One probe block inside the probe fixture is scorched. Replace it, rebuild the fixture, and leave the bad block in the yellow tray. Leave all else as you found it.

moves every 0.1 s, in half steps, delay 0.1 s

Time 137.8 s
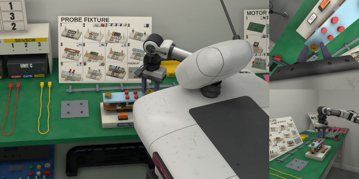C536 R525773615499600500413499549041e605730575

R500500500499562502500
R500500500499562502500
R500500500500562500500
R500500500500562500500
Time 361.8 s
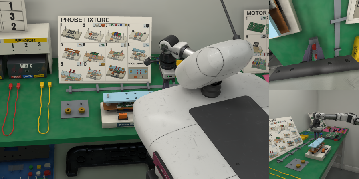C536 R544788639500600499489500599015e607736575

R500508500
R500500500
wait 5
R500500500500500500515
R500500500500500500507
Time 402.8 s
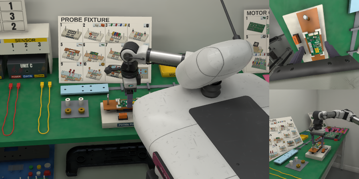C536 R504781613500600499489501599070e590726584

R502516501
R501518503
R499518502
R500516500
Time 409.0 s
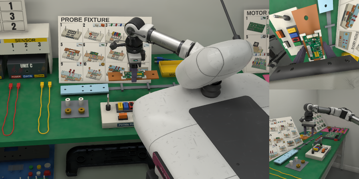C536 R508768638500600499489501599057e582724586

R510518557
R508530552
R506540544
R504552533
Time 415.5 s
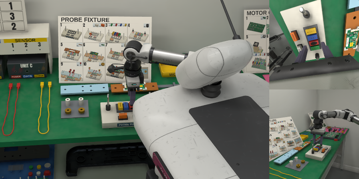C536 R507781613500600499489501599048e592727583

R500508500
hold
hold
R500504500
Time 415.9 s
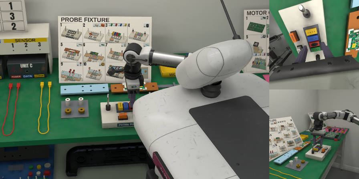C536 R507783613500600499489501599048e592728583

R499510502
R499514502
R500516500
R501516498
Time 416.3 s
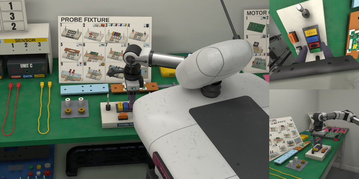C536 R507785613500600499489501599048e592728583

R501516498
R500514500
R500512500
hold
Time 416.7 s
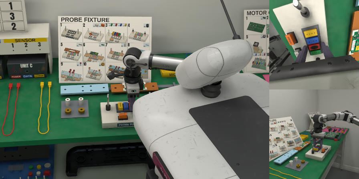C536 R507788613500600499489501599048e592730584

hold
hold
R500500500502500501460
R500500500502500501460
R500500500500500500460
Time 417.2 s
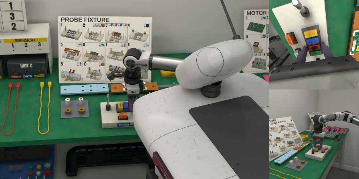C536 R507789613500600499489501599048e592730584

R498500499500500500460
hold
hold
hold
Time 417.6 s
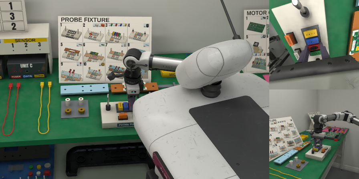C536 R507789613500600500489500599034e592730584

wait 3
R499498497
R499496497
R501494498
R501490498
R501490498
R498492499
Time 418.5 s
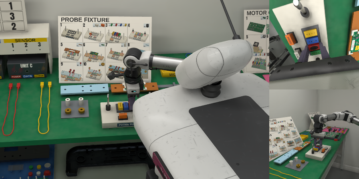C536 R507788613500600500489500599034e593730583

R498492499
R500492500
R500494500
R500494500
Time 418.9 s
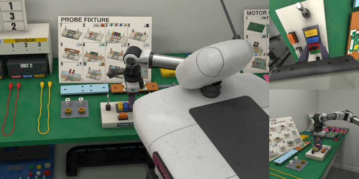C536 R507786613500600500489500599034e592729583

R500494500
R502494501
R502494501
R500492500
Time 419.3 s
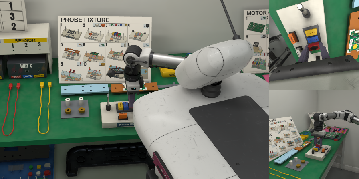C536 R507785613500600500489500599034e592728583

R498492499
R498494499
R500496500
hold
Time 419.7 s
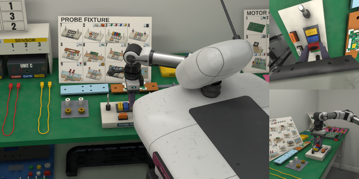C536 R507783613500600500489500599034e592728583

hold
hold
R499492502500500500504
R499484502
R500474500
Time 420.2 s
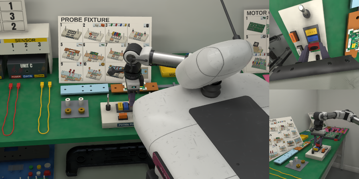C536 R507783613500600500489500599034e592727583

R502464501
R508452507
R516446512498494499500
R529454522501482498500
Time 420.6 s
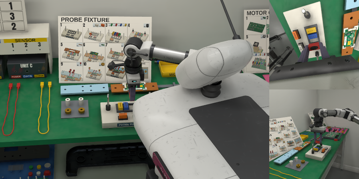C536 R507775614500600500489500599035e592724582

R538470530501472498500
R545488537502468497500
R548500541504466498500
R549504542504466498500
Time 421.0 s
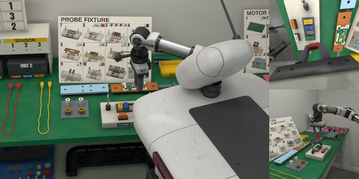C536 R515768620501600500471500596035e594723580

R551504543504466498500
R551506543504466498500
R548506544502466497500
R547504542502466497500
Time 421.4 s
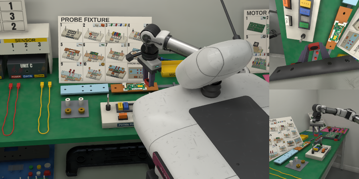C536 R526769629502600503448498585035e599727578

R545504541504466498500
R547504542504466498500
R548502544504466498500
R548502544504466498500
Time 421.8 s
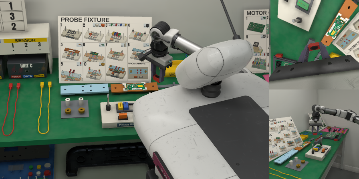C536 R536770638502600506428498569035e602730578

R549504542504464498500
R548506541503464499500
R548506541503466499500
R544506543502466497500
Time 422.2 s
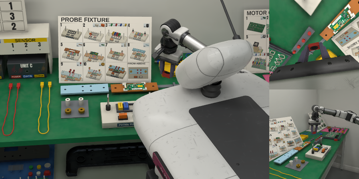C536 R546771647501600508412497548035e604732577

R540508546503466495500
R535510550504466498500
R533512553504466498500
R527514556504466498500
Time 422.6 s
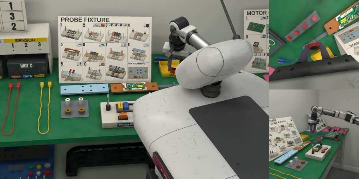C536 R555772657501599510403498524035e603734578

R517516560504466498500
R507518561504466498500
R500520561504468498500
R498524564504478498500
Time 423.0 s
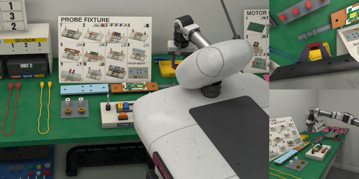C536 R559776670499599512400499499035e597737583

R495528570
R491536565
R491542553
R494542536
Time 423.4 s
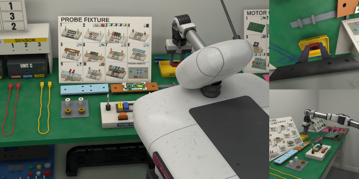C536 R558782684499599513401500489035e583739590

R496540521
R500530512
R499522506
R498516503
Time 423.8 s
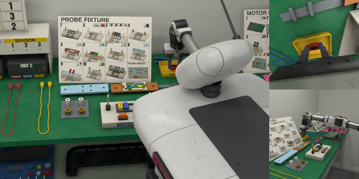C536 R558790689499599514401501489035e576743593

R497514501
hold
R500502500
hold
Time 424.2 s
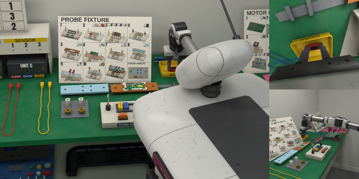C536 R557793690499599514401501489035e576745593

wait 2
R500502500
R500504500
R500506500
R500506500
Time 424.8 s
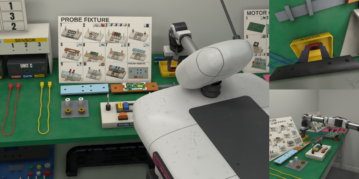C536 R557794690499599514401500489035e575745593

R500504500
R500504500
R500506500
R500506500
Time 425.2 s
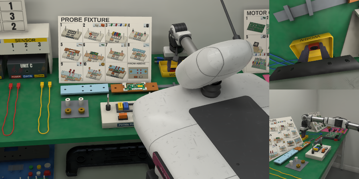C536 R557795690499599514401500489035e576745593

R500506500
R500506500
R500500500
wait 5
R500500500500500500514
R500500500500500500513
hold
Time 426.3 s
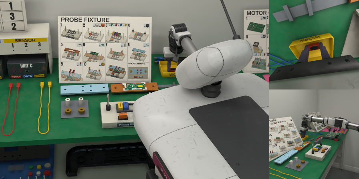C536 R557795690499599514401501489035e576746593

hold
hold
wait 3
R500494500
R501486498
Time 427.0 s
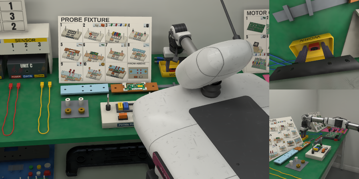C536 R557795690499599514401500489048e576746593

R501478498
R501472498
R499462497
R501452494
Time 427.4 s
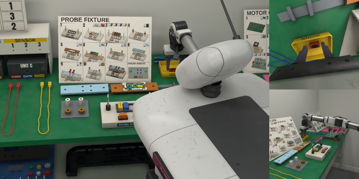C536 R557791689499599514401501489048e576743593

R507442481497512501500
R513440463496524502500
R524458442496530502500
R531478425496534502500
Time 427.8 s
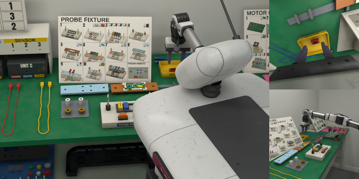C536 R558779685499599513400500498048e579738591

R534492420496536502500
R534498420496536502500
R533500419493536503500
R533498419493536503500
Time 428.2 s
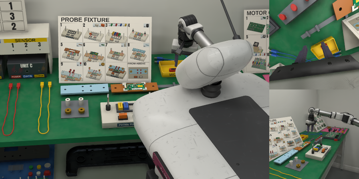C536 R566776669501599511403499523048e599736581

R534498418495536504500
R535500416495536504500
R535500416493536503500
R534500418495536501500
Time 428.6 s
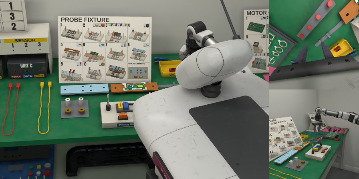C536 R573776652502600508412498548048e614735569

R536502419495536501500
R537502417495536504500
R536502419495538504500e542482427
R534504420493538503500e537472424
